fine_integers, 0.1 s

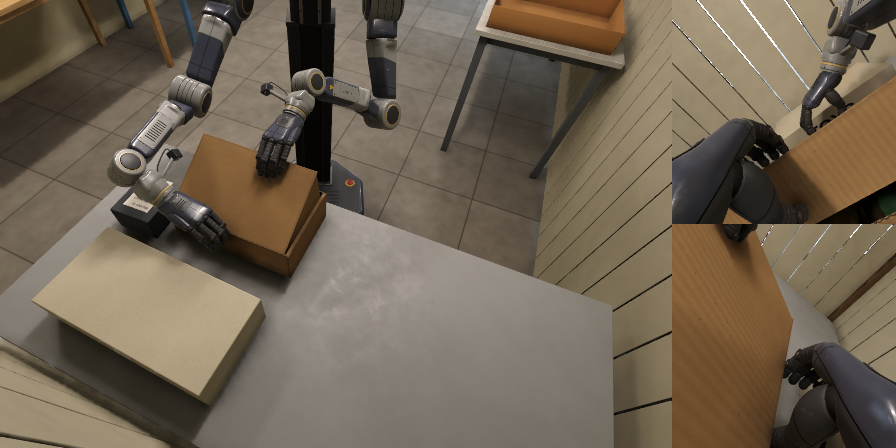R 669 -219 872, 11 24 -97, 40 88 26, 59, tips 15 10 125, 21 84 125, 4 84 125, -12 84 121, -27 87 110. L 521 -81 958, 45 -19 -87, -80 35 -49, 62, tips 15 -7 125, 21 -84 125, 4 -85 125, -13 -82 122, -28 -81 109. Base. Camera 1189 62 1642, -59 3 -81, 0 100 4
66879,-21894,87175,6434,29932,3965,5948,1520,972,12461,2090,8440,12528,419,8401,12494,-1224,8434,12146,-2750,8713,10955,52140,-8085,95849,-15374,23342,-6075,6186,1481,-719,12458,2118,-8351,12516,412,-8459,12540,-1254,-8158,12160,-2786,-8120,10924,0,0,0

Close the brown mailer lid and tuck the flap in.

66875,-21878,87152,6397,29940,3964,5970,1469,1073,12476,2115,8431,12535,421,8421,12497,-1222,8433,12155,-2747,8710,10957,52248,-8162,95582,-15376,23335,-6089,4703,1481,-1019,12458,2118,-8247,12516,412,-8459,12440,-1252,-8080,12158,-2785,-8126,10921,-14,-10,4
